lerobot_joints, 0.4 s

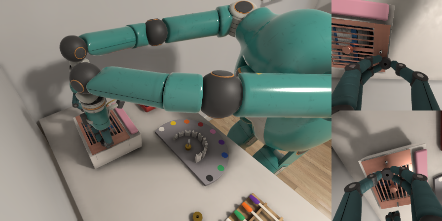R joints 97 34 -51 46 70 -98 -153, 660 -169 117, 1 -1 -100, -100 -4 -1, 17, tips 0 -18 145, 12 15 146, -12 18 146. L joints 116 15 -91 31 -73 84 146, 633 -11 119, 0 -1 -100, -30 95 -1, 18, tips 0 17 145, 12 -19 146, -12 -18 146. Torso joints 428. Base. Camera 589 418 629, -24 -68 -69, -95 32 2
{"right_j1.pos": 97.2, "right_j2.pos": 34.2, "right_j3.pos": -50.7, "right_j4.pos": 46.4, "right_j5.pos": 70.0, "right_j6.pos": -98.2, "right_j7.pos": -153.3, "right_grip.pos": 14, "right_thumb_x.pos": 0.0, "right_thumb_y.pos": -17.9, "right_thumb_z.pos": 144.8, "right_index_x.pos": 11.5, "right_index_y.pos": 15.4, "right_index_z.pos": 145.7, "right_middle_x.pos": -11.5, "right_middle_y.pos": 17.6, "right_middle_z.pos": 146.4, "left_j1.pos": 115.7, "left_j2.pos": 15.4, "left_j3.pos": -90.9, "left_j4.pos": 30.9, "left_j5.pos": -72.8, "left_j6.pos": 84.2, "left_j7.pos": 146.3, "left_grip.pos": 14, "left_thumb_x.pos": 0.0, "left_thumb_y.pos": 16.5, "left_thumb_z.pos": 144.9, "left_index_x.pos": 11.5, "left_index_y.pos": -18.6, "left_index_z.pos": 146.3, "left_middle_x.pos": -11.5, "left_middle_y.pos": -18.1, "left_middle_z.pos": 146.4, "t1.pos": 428.5, "forward.pos": 0.0, "left.pos": 0.0, "turn_left.pos": 0.0}

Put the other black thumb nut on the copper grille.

{"right_j1.pos": 96.9, "right_j2.pos": 34.7, "right_j3.pos": -50.5, "right_j4.pos": 46.5, "right_j5.pos": 70.0, "right_j6.pos": -98.1, "right_j7.pos": -153.6, "right_grip.pos": 2, "right_thumb_x.pos": 0.0, "right_thumb_y.pos": -3.0, "right_thumb_z.pos": 138.8, "right_index_x.pos": 11.5, "right_index_y.pos": 5.7, "right_index_z.pos": 141.9, "right_middle_x.pos": -11.5, "right_middle_y.pos": 4.8, "right_middle_z.pos": 141.6, "left_j1.pos": 115.8, "left_j2.pos": 15.3, "left_j3.pos": -90.9, "left_j4.pos": 32.1, "left_j5.pos": -72.9, "left_j6.pos": 84.0, "left_j7.pos": 147.4, "left_grip.pos": 2, "left_thumb_x.pos": 0.0, "left_thumb_y.pos": 1.8, "left_thumb_z.pos": 139.0, "left_index_x.pos": 11.5, "left_index_y.pos": -6.6, "left_index_z.pos": 142.3, "left_middle_x.pos": -11.5, "left_middle_y.pos": -6.1, "left_middle_z.pos": 142.4, "t1.pos": 428.5, "forward.pos": 0.0, "left.pos": 0.0, "turn_left.pos": 0.0}
